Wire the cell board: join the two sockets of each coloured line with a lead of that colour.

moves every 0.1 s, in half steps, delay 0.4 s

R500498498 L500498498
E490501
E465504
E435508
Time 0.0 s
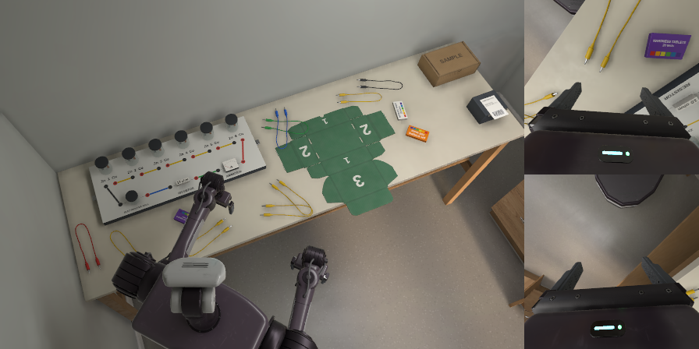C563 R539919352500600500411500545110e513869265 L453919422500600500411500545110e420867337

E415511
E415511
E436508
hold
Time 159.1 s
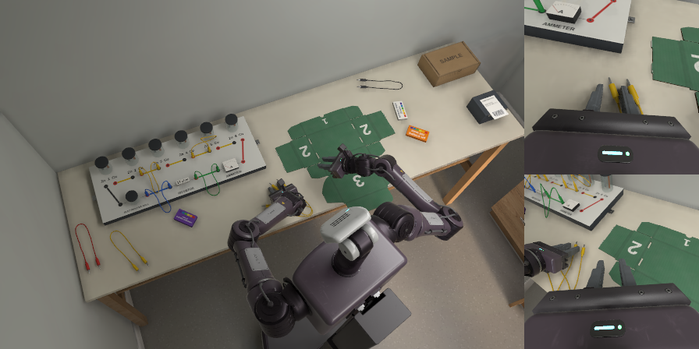C563 R558906464436564542555500584027e654866379 L510938452464564567588500547031e481849363

L500498497
hold
hold
hold
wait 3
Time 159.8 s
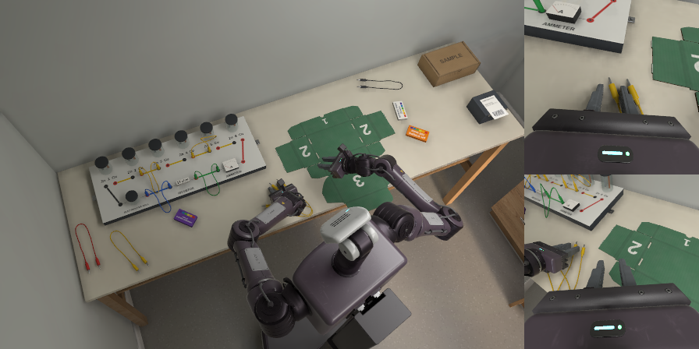C563 R558906464436564542555500584027e654866379 L510938452464564567588500547016e481849363

hold
R493486492500504500500 L500486497
R485468487498510499500 L500470497
R467436473498520496500 L498440496
R451412462498530496500 L496416495
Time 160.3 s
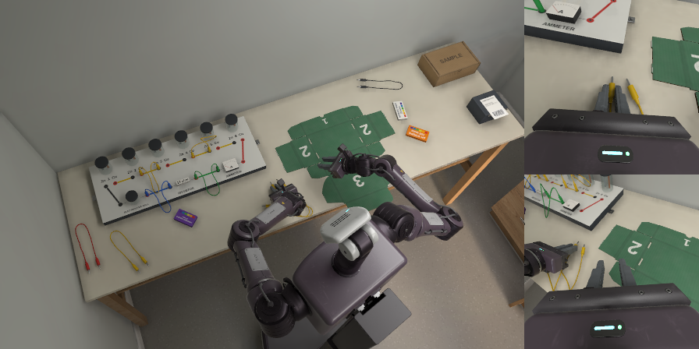C563 R558906464436564542555500584027e654866379 L510938452464564567588500547011e481849363

R447422461498530499500 L492414487501504496500
R450444463498528499500 L487424481500508493500
R453464463498528499500 L480432473501514488500
R453490463498532499500e417536573 L469450455501520481500
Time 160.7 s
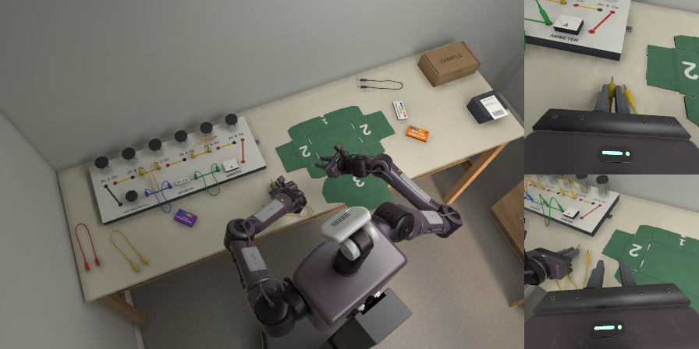C563 R551894459444566550567500574027e652865385 L509926452464564568588500547011e476844363

R448512462500532500500e385572545 L461470442502524477500
R447526464503524500500e419548525 L464492444501522478500
R456540468503520500500e476494529 L472512454500518483500
R470552473502520501500e496460549 L478520459501518486500
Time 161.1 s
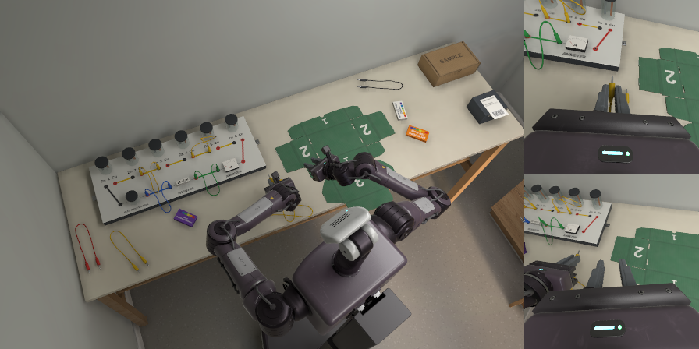C563 R542886452455567559580500560027e646864399 L506913447475566571592493540011e465837359

R477556478500518503500e480450567 L482522464502516487500
R479556482499516502500e462458569 L485524474501512488500
R479558482500514500500e446468557 L486528482502508491500
R480560480501512498500e439484542 L486530482500508493500
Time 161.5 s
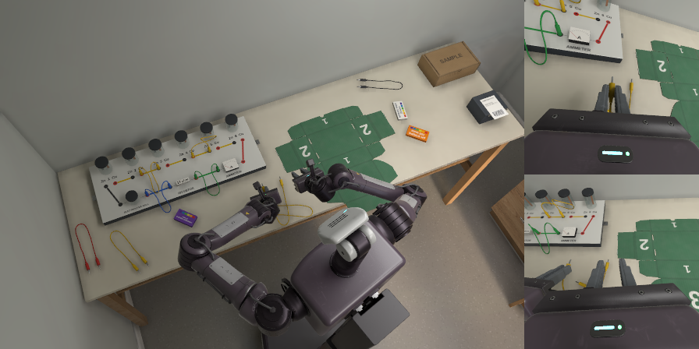C563 R530895444469566568591499542027e631869410 L498913435498568573595477523011e444827343

R480558480503512500500e439496529 L487530481500508493500
R483562480502510501500 L492522484501506496500
R487570483500508500500 L497512490500504497500
R493566492500506500500 L501502496
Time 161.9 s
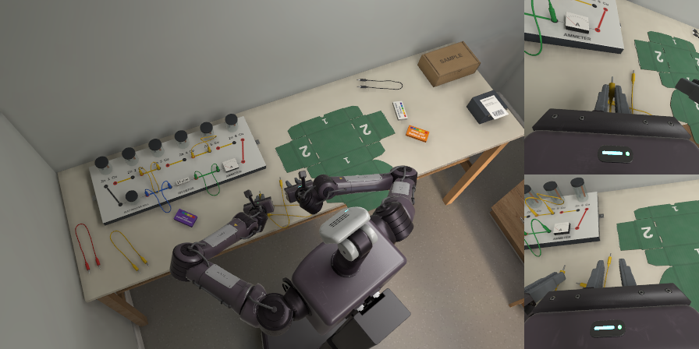C563 R526906442476565572595500532027e623863420 L495918431508567574594471517011e441827338

R498552496
R502530497 L501498498
R502514497
hold
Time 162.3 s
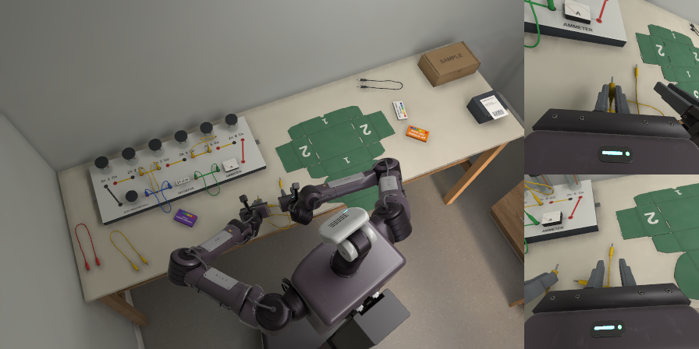C563 R522921439481564574597500525027e610860427 L493923428513567573594468513011e440829335

hold
hold
hold
hold
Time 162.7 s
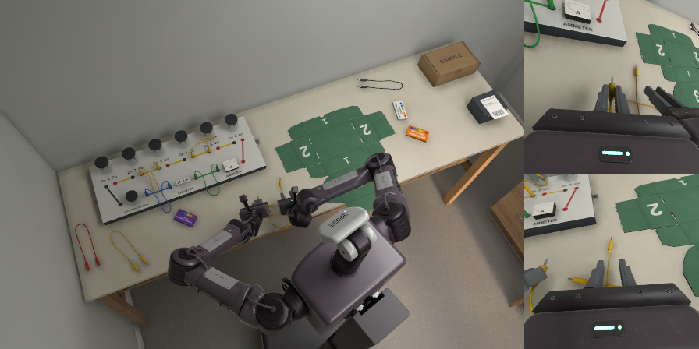C563 R522927439481564575597500524027e604857430 L493923428513567573594468513011e439829335

L501500498
hold
hold
L501498498
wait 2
R499502502
R498506509
R493514522
R490524534
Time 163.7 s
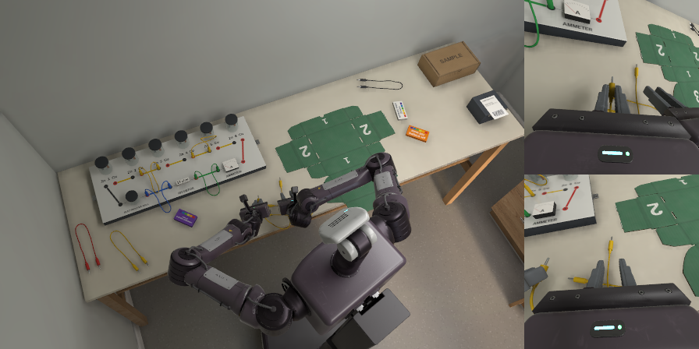C563 R522927439481564574597500524027e604857430 L494923428513567573594468513011e440829335

R488530546
R488532553
R490528547
R491522536
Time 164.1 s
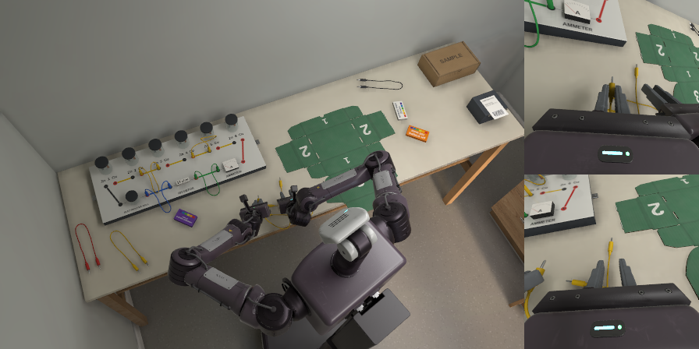C563 R521930443481564574597500524027e600853433 L494923428513567573594468513011e440829335

R496514522
R498506509
hold
hold
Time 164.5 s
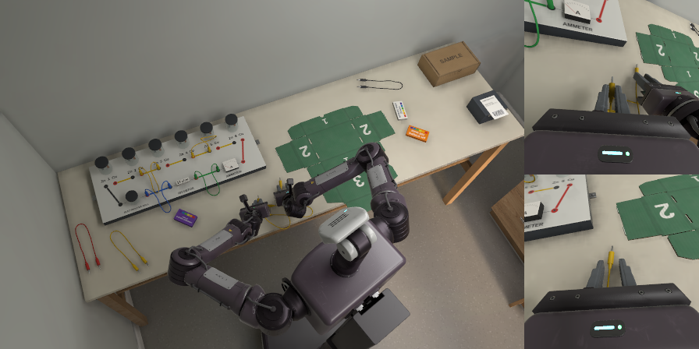C563 R518937454482564575597500524027e593847435 L493923428513567573594468513011e440829335

hold
R500500500500500500473
hold
hold
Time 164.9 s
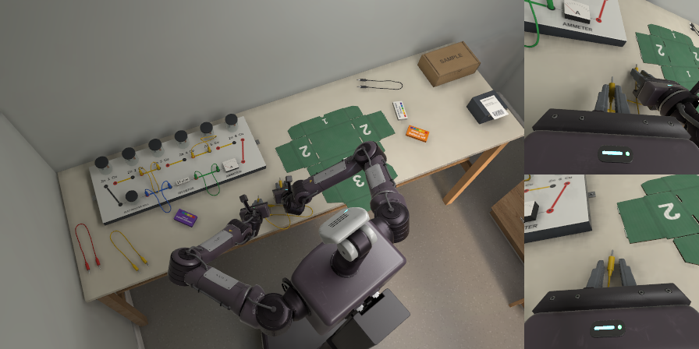C563 R518938456481564574597500525027e592846435 L494923428513567573594468513011e440829335

hold
hold
hold
hold
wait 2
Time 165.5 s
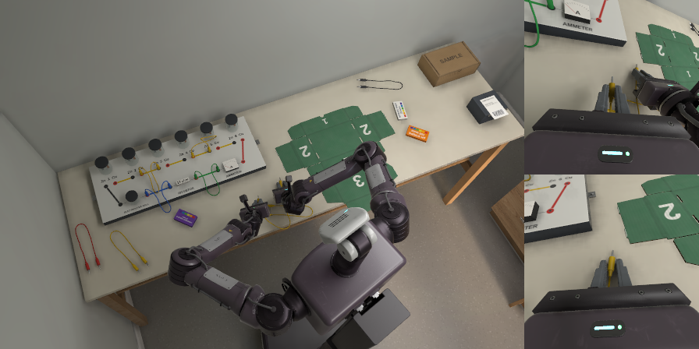C563 R517938456481564574597500525012e592846435 L494923428513567573594468513011e440829335

hold
R501488498
R501472498
R501442498
R501418496499504504500 L501496498500496497500
R500420493494514518500 L498492506496486485500
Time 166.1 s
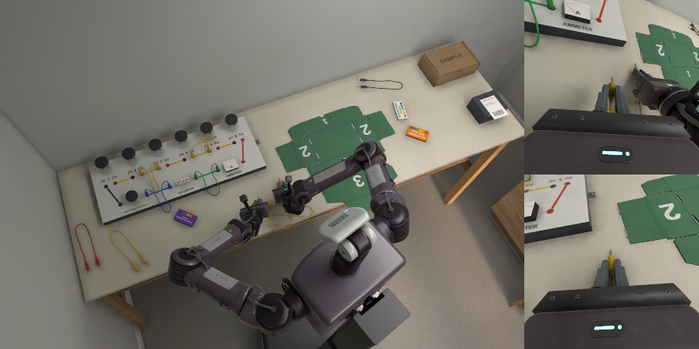C563 R517937456481564574597500525011e593846435 L493923428513567573594468513011e440829335

R502436491488526533500 L495486516493474470500
R500452490480542555500 L492478531488456452500
R499466487473556570500 L488470543485442439500
R499470484470562575500 L486466547481438434500
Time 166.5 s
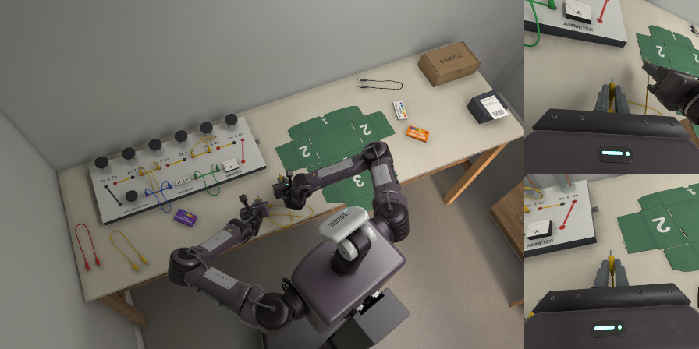C563 R517923455481565574598507520011e602848434 L493922429513567573591463518011e439830334

R497468483467564575500e535544466 L486464547480436433500
R497466483465564574500 L486464547481436434500
R497466483465564571500 L484464548483434435500
R499466482463566570500 L486464549481434434500e523520527
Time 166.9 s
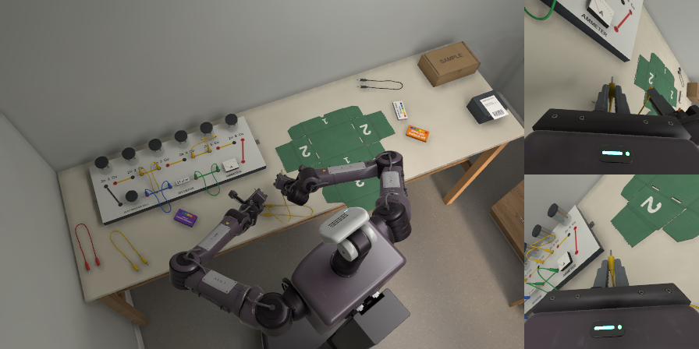C563 R517914453476568569582552477011e613857428 L491916438514570570553435554011e440835333

R497466483462568569500 L486464549480434436500e526516532
R499468484460568565500 L487464548481432439500e532516538
R499468484458570564500 L486464547481432439500e533514539
R501468486458570564500 L486464547481432439500
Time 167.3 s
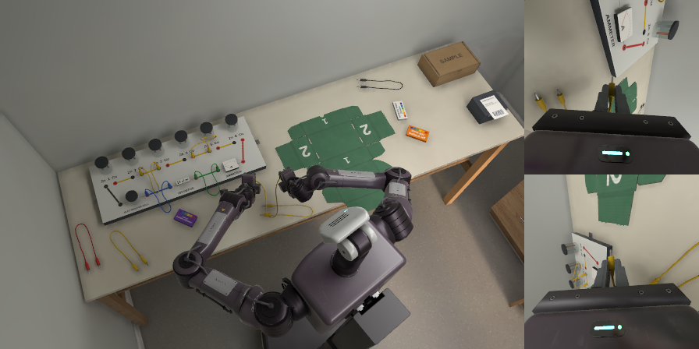C563 R517907449470572563522569431011e619870416 L487908450516572567485434574011e443841337

R501468486459570559500 L486466547479432440500
R501472488463560550500 L490472537482440450500
R500480490470546537500 L492480524487454461500
R499488494485526521500 L496488512492472477500
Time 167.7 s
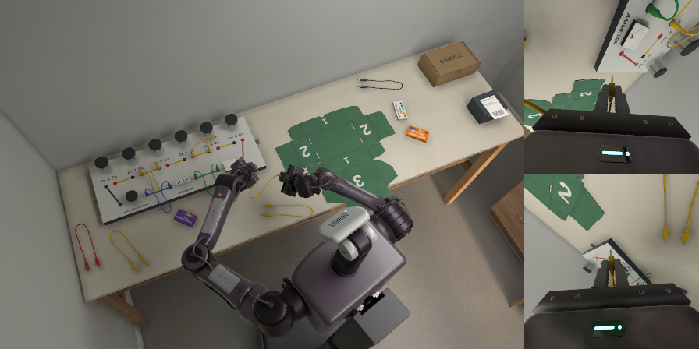C563 R517901446464575555452536420011e614888392 L484901461516575564424468557011e450844344

R500494497495510506500 L498494503
R500498497
hold
hold
